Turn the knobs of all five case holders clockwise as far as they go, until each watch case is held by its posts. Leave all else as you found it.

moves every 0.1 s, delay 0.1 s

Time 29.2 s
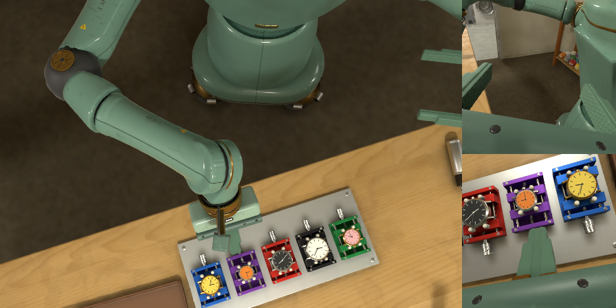C576 R495701255516583447404500471000e428665326 L576670324403515520522513597110e644707368

hold
hold
R494499498
R490497496
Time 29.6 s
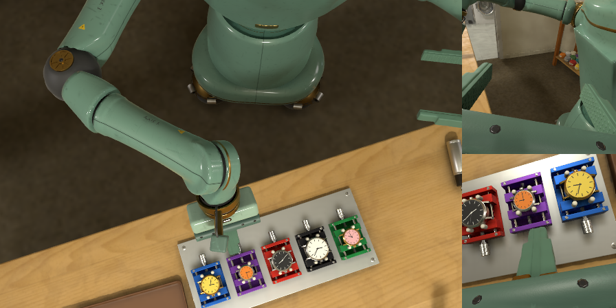C576 R495701255516583447404501471000e427666326 L576670324403515520522513597110e644707368

R484496494
R482495494
R482498495
R484503495
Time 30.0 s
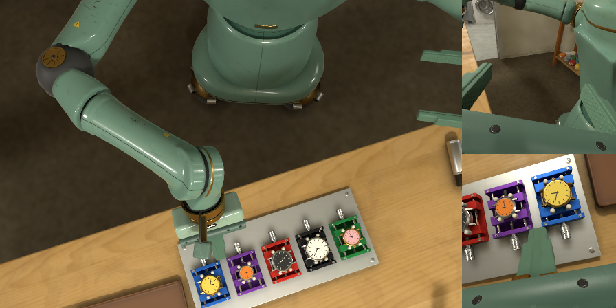C576 R488700252516584447404500472000e425665327 L575670324403515520522513597110e644707368

R487505496
R490504497
R489501497
R485501496
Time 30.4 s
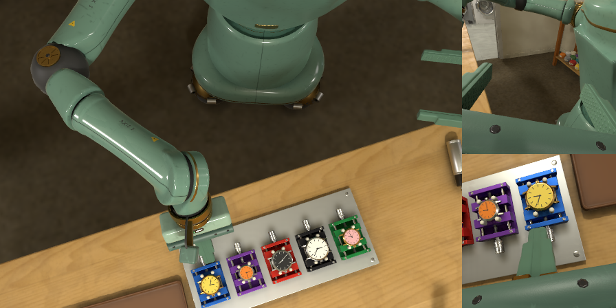C576 R482701251516583447404500471000e421666329 L576670324403515520522513597110e644707368

R484504495
R485506496
R490501498
R496494500
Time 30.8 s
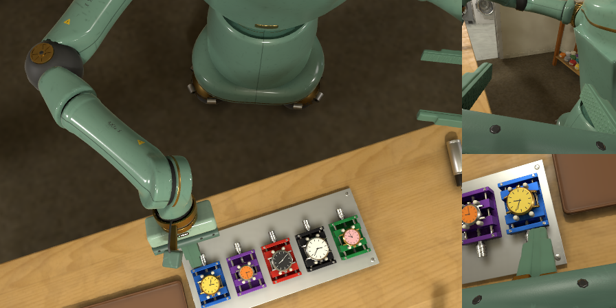C576 R476702249516584447404500472000e418667330 L575670324403515520522513597110e644707368

R507489503
R516493506
R519500506
R517505506
